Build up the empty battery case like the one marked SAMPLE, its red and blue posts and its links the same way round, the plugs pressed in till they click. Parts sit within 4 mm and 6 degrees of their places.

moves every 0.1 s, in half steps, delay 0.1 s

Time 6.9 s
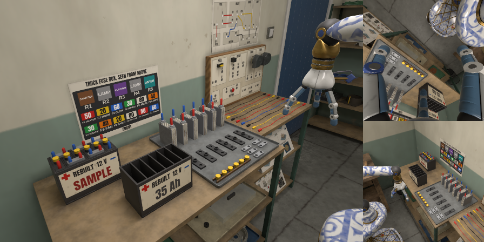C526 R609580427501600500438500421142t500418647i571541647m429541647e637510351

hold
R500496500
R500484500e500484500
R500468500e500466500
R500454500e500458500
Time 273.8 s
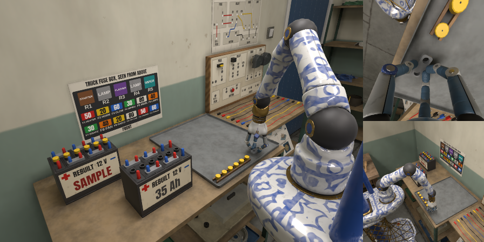C526 R586655486500600500436500577016t500478647i506511643m493511643e597520448

R472442487e500460467
R443444478501500502500e481460465
R423448472e464462464
R412454468501500502500
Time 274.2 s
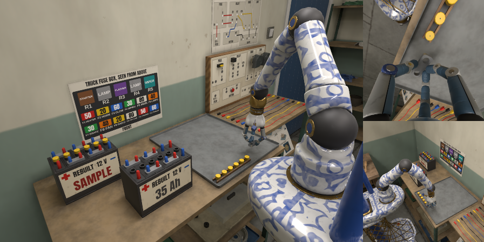C526 R579642484499600501436499577016t500479647i506511643m493511643e596511441

R412460466
R411460464501500502500
R411460464
R410460467501500502500t500517492i493488493m508489493
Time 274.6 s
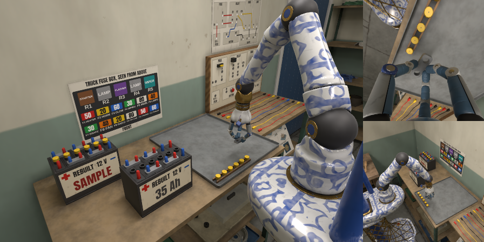C526 R560633476499600502436498577016t500479647i506511643m493511643e586505433

R412462468501500502500
R412460466502500504500
R412460466
R412460466501500502500
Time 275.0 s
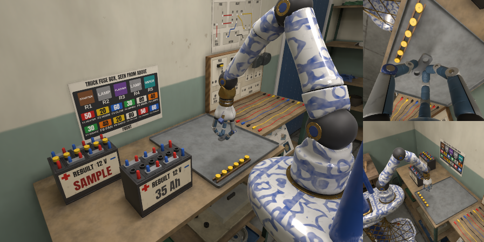C526 R541624469497600503436496577016t500479646i506511643m493511643e578501426

R412460466
R412460466501500502500
R409462465503500503500
R409470465
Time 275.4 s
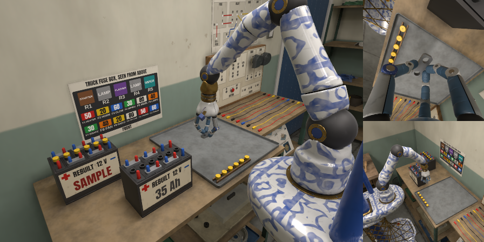C526 R523617463497600504436495577016t500479646i506511643m493511643e571500420

R409476465501498502500
R407484466501498502500
R406492464502500504500
R404500463
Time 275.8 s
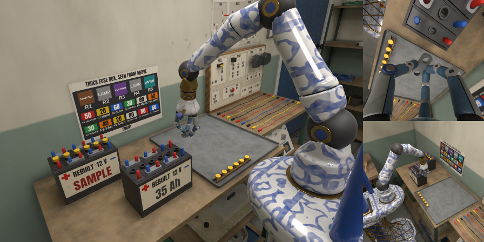C526 R503610455496600506436493576016t500479646i506511643m493511643e562502417

R414504467503500503500e453528499
R430506473
R457502483
R481500493
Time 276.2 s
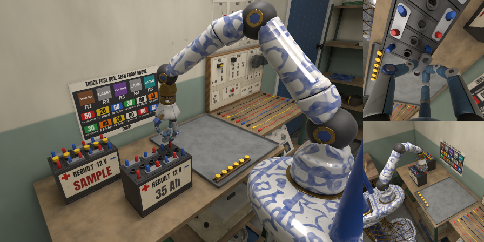C526 R482611447495600508436491576016t500479646i506511643m493511643e551508417

hold
hold
hold
R502500499502500504500t500516493i493487492
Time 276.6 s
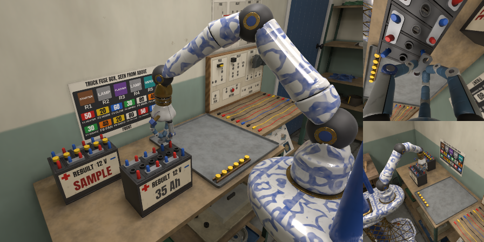C526 R480611447494600508436490576016t500479646i506511643m493511643e550509416

R506500499502498504500
R506502499501498502500
R503506501
R501510502
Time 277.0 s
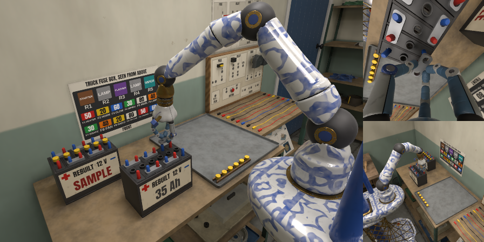C526 R481611446492599509436488576016t500479647i506511643m493511643e551508416

R500512500
R500514500
R500514500
R500508500
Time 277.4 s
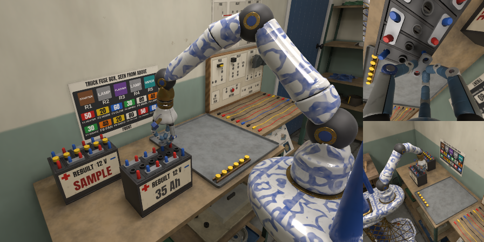C526 R480614447492599509436488576016t500479647i506511643m493511643e550509417

hold
hold
R500512500
R500524500
